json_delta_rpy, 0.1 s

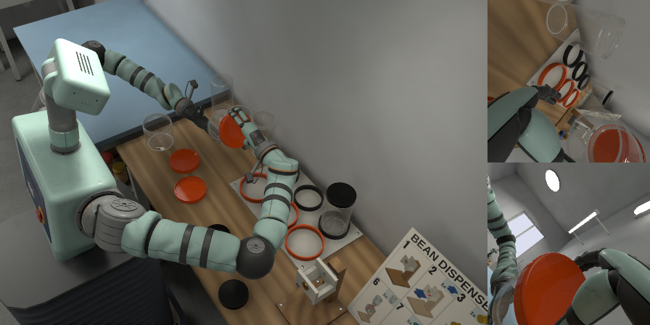R 508 -64 271, 3 86 -50, -4 50 86, 81, tips 13 -19 99, 18 93 101, 4 93 104. L 501 60 203, 11 -87 48, -26 44 86, 81, tips 13 27 93, 18 -106 93, 4 -106 94. Base. Camera 7 -872 1173, 37 57 -74, 84 -54 0

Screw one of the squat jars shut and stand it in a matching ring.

{"left": {"position": {"x": 0.2, "y": -4.2, "z": 2.4}, "rotation": {"roll": 0.1, "pitch": -1.2, "yaw": -0.7}}}
